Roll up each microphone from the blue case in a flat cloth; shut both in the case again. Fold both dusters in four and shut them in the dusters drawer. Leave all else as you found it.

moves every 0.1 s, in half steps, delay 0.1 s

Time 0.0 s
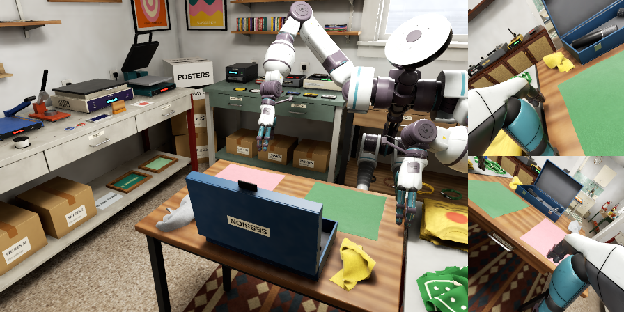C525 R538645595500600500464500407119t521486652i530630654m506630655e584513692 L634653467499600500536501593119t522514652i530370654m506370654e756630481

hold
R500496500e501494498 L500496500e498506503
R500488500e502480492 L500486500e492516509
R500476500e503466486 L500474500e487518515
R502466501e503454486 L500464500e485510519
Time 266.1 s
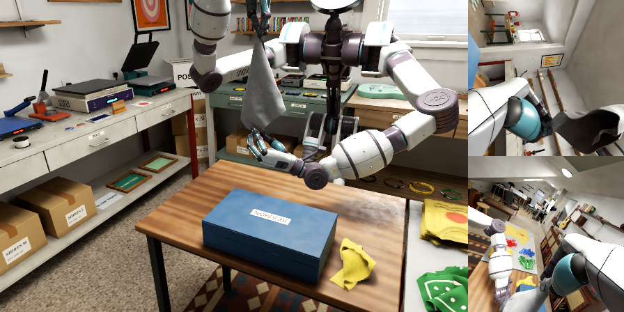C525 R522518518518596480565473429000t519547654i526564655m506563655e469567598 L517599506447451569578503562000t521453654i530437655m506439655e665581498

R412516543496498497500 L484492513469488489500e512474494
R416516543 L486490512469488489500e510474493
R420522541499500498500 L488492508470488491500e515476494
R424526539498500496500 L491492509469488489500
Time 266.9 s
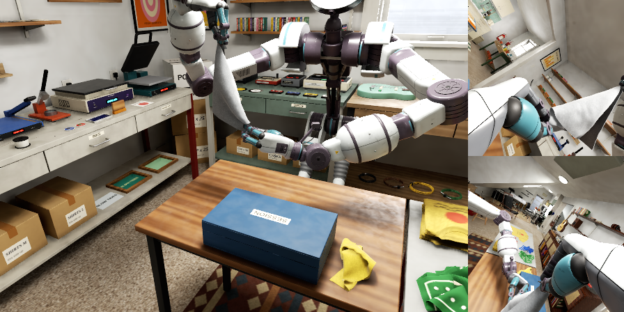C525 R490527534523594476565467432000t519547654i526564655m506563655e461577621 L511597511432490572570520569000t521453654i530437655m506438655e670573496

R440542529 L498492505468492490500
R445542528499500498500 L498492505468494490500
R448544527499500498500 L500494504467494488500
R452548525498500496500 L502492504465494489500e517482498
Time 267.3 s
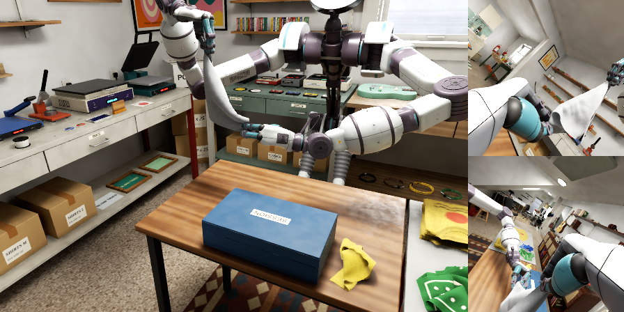C525 R478535540525594475565465433000t519547654i526564655m506563655e459583630 L510597512428511568568531567000t521453654i530437655m506438655e674570495

R456550523498498496500 L504494503465494489500
R458550519498498496500 L503492501465496489500
R464552517 L506494499467496488500
R467552515497500499500 L508492498467498488500
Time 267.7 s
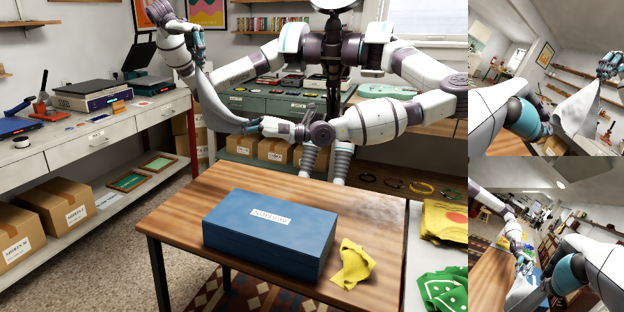C525 R469545544528592473565461434000t519547654i526564655m506563655e460589638 L511596512427532560568540561000t521453654i530437655m506438655e678568495

R473554514497500499500 L509494500465498489500
R477554512496498497500 L508490498465498489500
R480558510 L512494496465498489500
R483558506498498496500 L512490494465498489500
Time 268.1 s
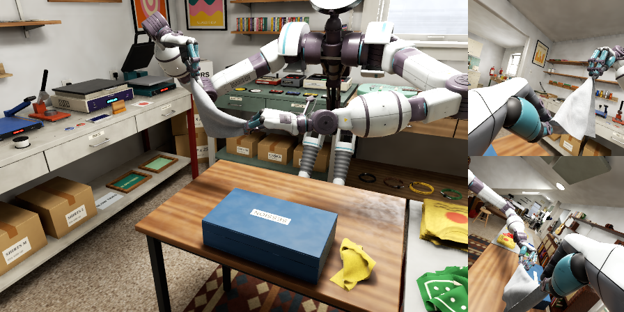C525 R464555547529591471565459436000t519547654i526564655m506563655e461596645 L513596511429551549571548552000t521452654i530437655m506438655e682569496

R487558505 L514492493464498487500
R490558503498500496500 L515490494466498486500
R495558503 L516488492466500486500t503473490
R500560500496498497500 L517490494466500486500
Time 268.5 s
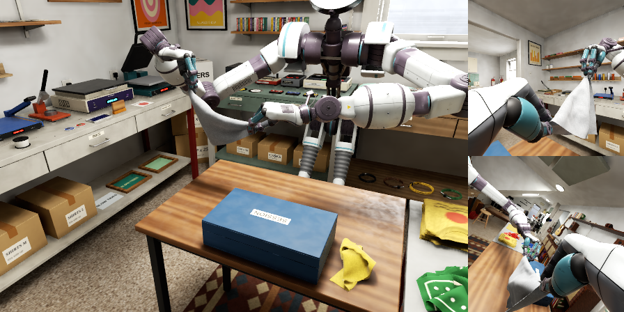C525 R462567548531590470564456437000t519547654i526564655m506563655e464602650 L516595509434567533574553541000t521452654i530437655m506438655e685568496

R504556498 L518488491464500487500
R508558494498498496500 L520490492465502484500
R512556492 L522486486465502484500
R515558490496500497500 L523486488465502484500
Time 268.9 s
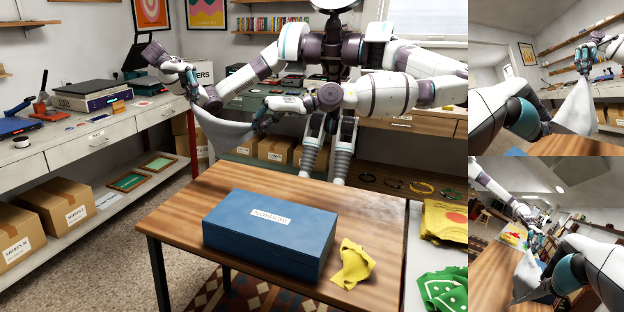C525 R463579547533589469564454438000t519547654i526564655m506563655e468610653 L520593506441579515580554527000t521452654i530437655m506438655e687561496

R520556490496500497500 L526488489467502483500
R523554488496498497500 L525484487467502483500
R528552485496498497500 L527482486466502482500
R531554482 L529484487466502482500
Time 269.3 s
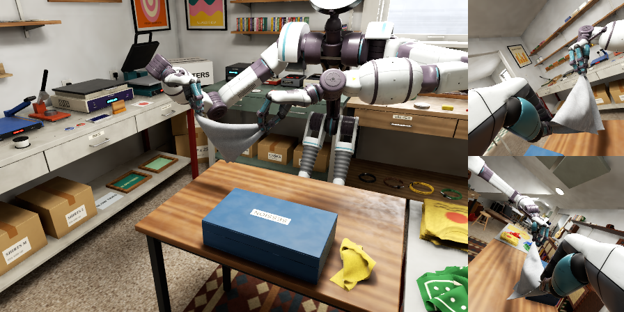C525 R467590545535587467563451440000t519547654i526564655m506563655e472617655 L525591503450587496586550514000t521452654i530437655m506438655e689550495

R535554480498500496500 L531480486468502481500
R538550478498500496500 L531480486468502481500
R543548478496498497500 L533478485468502481500e505434506
R546546476496498497500 L534480487468502481500
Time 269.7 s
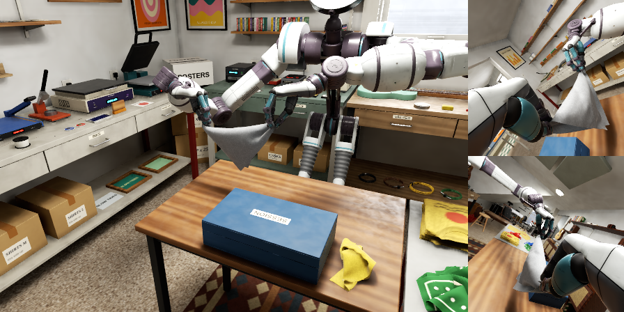C525 R474600540537586466562449441000t519547654i526564655m506563655e478624655 L532587499461589476591540502000t521452654i530437655m506438655e690540496

R550544474496500497500 L537476485468502478500
R554544470496500497500 L538478487470502477500
R560542467496498497500 L539474484470502477500
R563538465496498497500 L541476488470502477500
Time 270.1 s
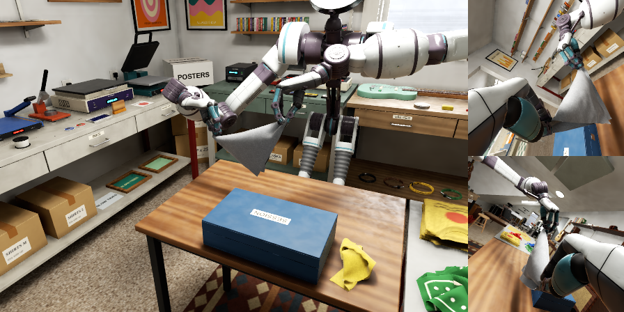C525 R485609535539585464562447443000t519547654i526564655m506563655e484631654 L540583496473586457596527494000t521452654i530437655m506438655e692528497

R565536464498500496500e520518490 L541472488470502477500e507440514
R567534463498500496500e540534482 L542472490472502476500
R564528467496500497500 L540472491476502479500
R559524470496500497500 L536476491481502481500
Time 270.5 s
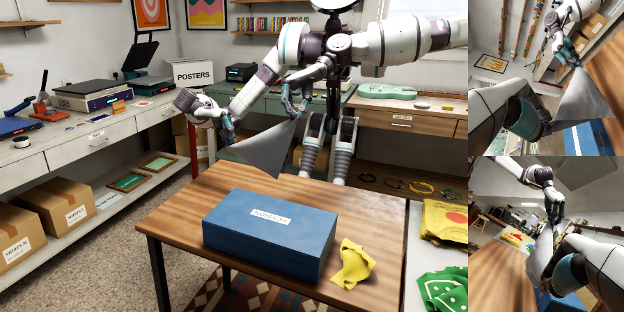C525 R498616528541583463561444444000t519547654i526564655m506563655e490636652 L549577492485579440599510488000t521452654i530437655m506438655e694517500

R543516478497500499500 L528484492485500485500
R528510485 L516488496490500489500
R512506494499500498500
hold
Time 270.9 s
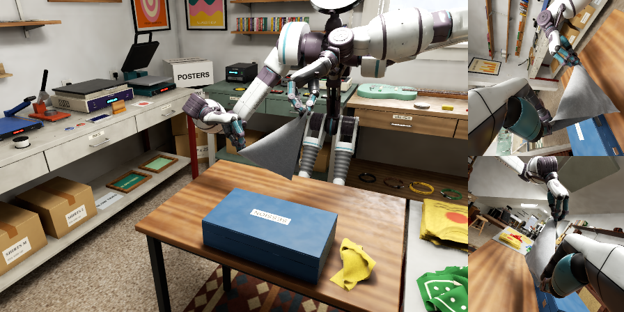C525 R506619524542582462561443445000t519547654i526564655m506563655e496641649 L554574491491574433599500487000t521452654i530437655m506438655e695512502

L500500500
hold
hold
hold
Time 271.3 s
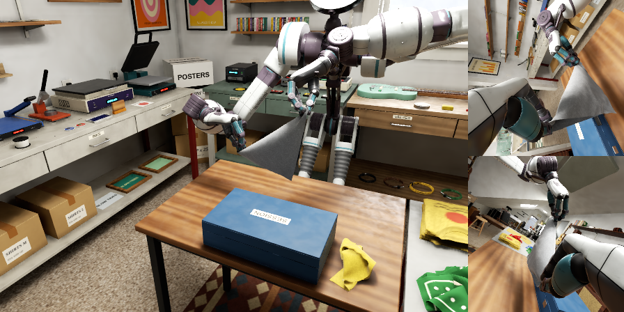C525 R506619524542582462561443445000t519547654i526564655m506563655e497641649 L554574491492574433599500487000t521452654i530437655m506438655e695511502

R500500500
hold
Rt504522492i503485494m500496497
Rt503502497i504503499m500511499
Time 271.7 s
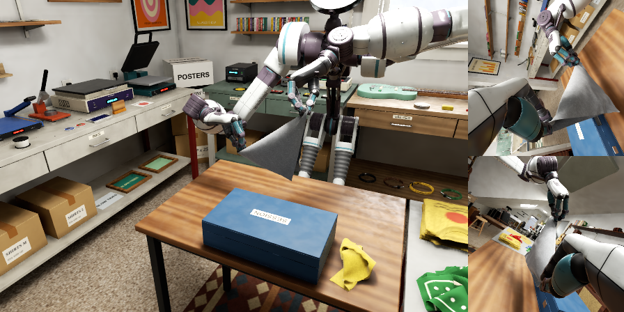C525 R506619524542582462561443445000t519547654i526564655m506563655e497641649 L554574491492574434599500487000t521452654i530437655m506438655e695511502

Rt502481499i502521501m500525500
Rt501475500i501525501
Rt500477500i501521499m500518500
Rt500489500i501512499m500509500
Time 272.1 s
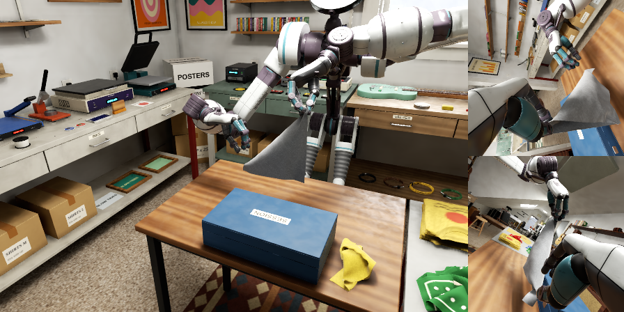C525 R506619524542582462561443445037t521528653i529585656m506586655e497641649 L554574491492574434599500487000t521452654i530437655m506438655e695511502

Rt500497500
Rm500502500
hold
hold
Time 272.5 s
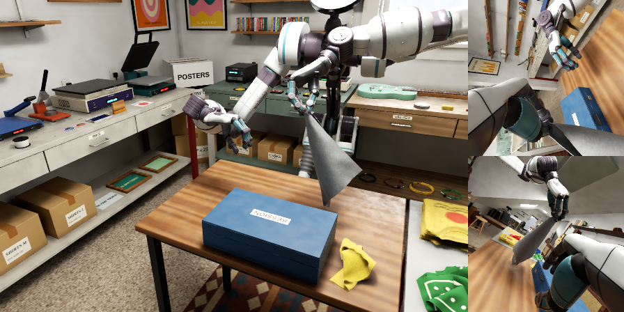C525 R506619524542582462561443445050t521522653i530593655m506593654e497641649 L554574491492574434599500487000t521452654i530437655m506438655e695511502

hold
hold
hold
hold
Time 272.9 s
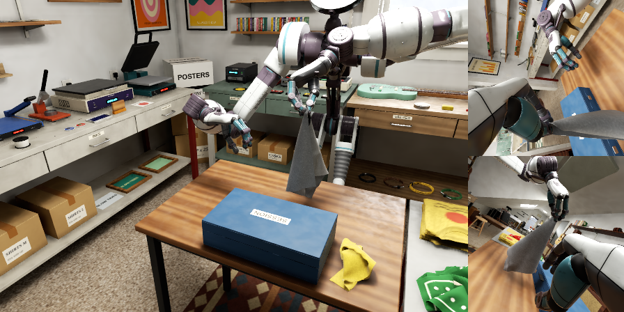C525 R506619524542582462561443445050t521522653i530593655m506593654e497641649 L554574491492574434599500487000t521452654i530437655m506438655e695511502

hold
hold
hold
R497500504
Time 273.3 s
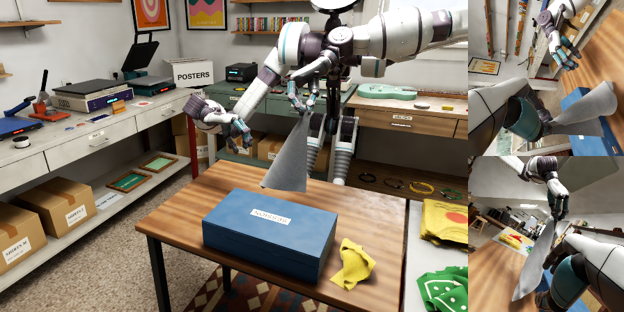C525 R506619524542582462561443445050t521522653i530593655m506593654e497641649 L554574491492574434599500487000t521452654i530437655m506438655e695511502

R492498506
R485496515
R477494521
R472494528
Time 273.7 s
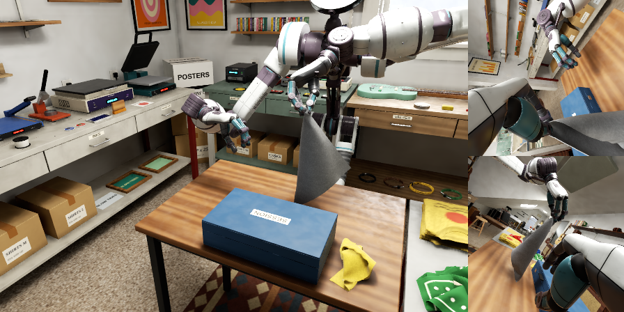C525 R504619525542582462561443445050t521522653i530593655m506593654e496641650 L554574491492574434599500487000t521452654i530437655m506438655e695511502

R468492530
R469492527
R472492524
R480496517
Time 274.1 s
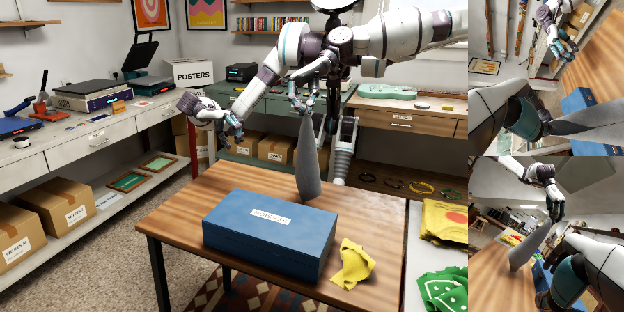C525 R498617531542582461561443445050t521522653i530593655m506593654e494640654 L554574491492574433599500487000t521452654i530437655m506438655e695511502

R489498513500498500500
hold
hold
hold
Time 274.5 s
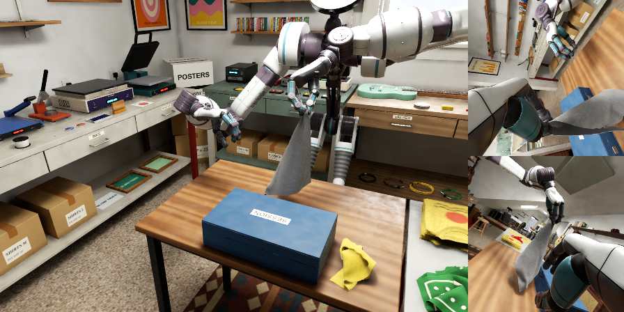C525 R496617533543582462561443445050t521522653i530593655m506593654e493639655 L554574491492574434599500487000t521452654i530437655m506438655e695511502

hold
hold
hold
hold
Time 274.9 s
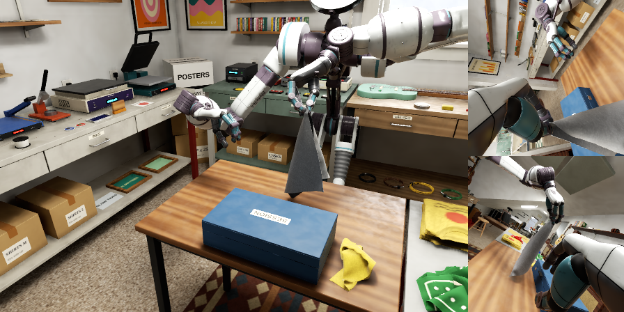C525 R496617533543582462561443445050t521522653i530593655m506593654e493639655 L554574491492574434599500487000t521452654i530437655m506438655e695511502

hold
hold
hold
hold
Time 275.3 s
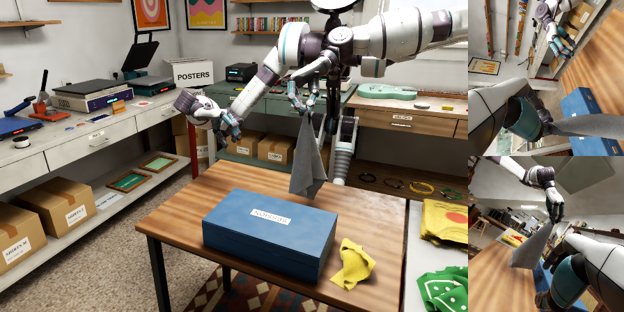C525 R496617533542582462561443445050t521522653i530593655m506593654e493639655 L554574491492574434599500487000t521452654i530437655m506438655e695511502

hold
hold
hold
hold
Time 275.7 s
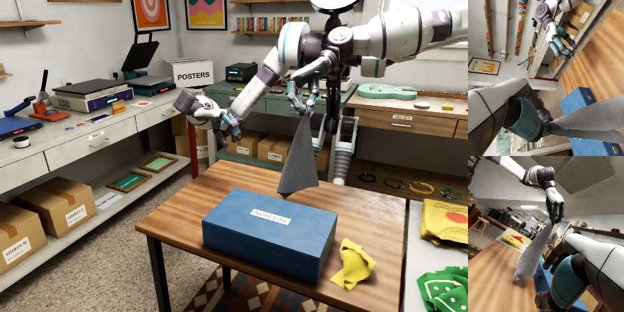C525 R496617533542582462561443445050t521522653i530593655m506593654e493639655 L554574491492574434599500487000t521452654i530437655m506438655e695511502

hold
hold
hold
hold
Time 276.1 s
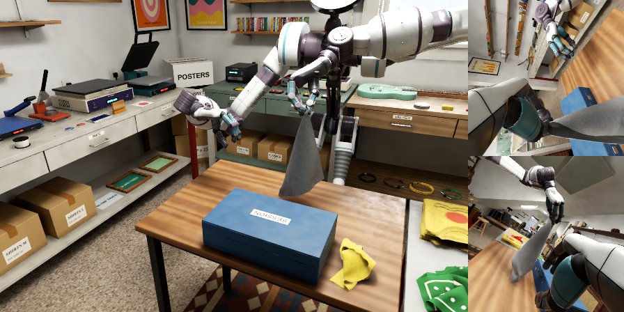C525 R496617533542582462561443445050t521522653i530593655m506593654e493639655 L554574491492574434599500487000t521452654i530437655m506438655e695511502

hold
hold
hold
hold
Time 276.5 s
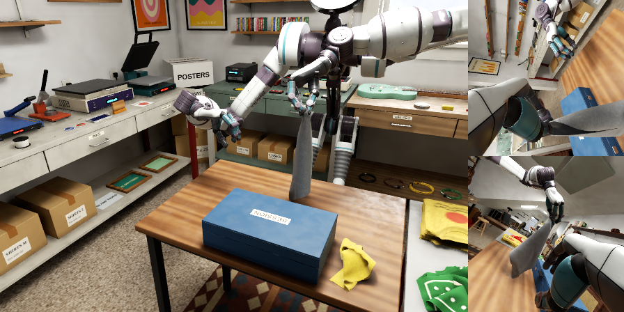C525 R496617533542582462561443445050t521522653i530593655m506593654e493639655 L554574491492574434599500487000t521452654i530437655m506438655e695511502

hold
hold
hold
hold
